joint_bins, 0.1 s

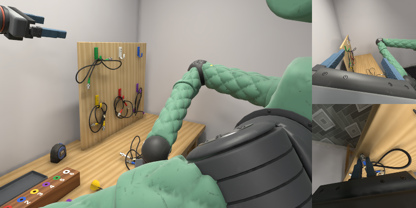R joints 95 18 -115 133 -118 98 -27, 521 -5 19, 43 -31 -85, 57 82 0, 12. L joints 54 40 -8 110 -65 70 -40, 709 245 537, 18 -98 -7, -94 -15 -31, 110. Torso joints 584. Base. Camera -21 514 522, 69 -67 -27, -69 -72 5

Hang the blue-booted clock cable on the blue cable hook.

130 131 133 129 133 127 129 0 128 128 128 128 128 128 128 255 128 128 128 128
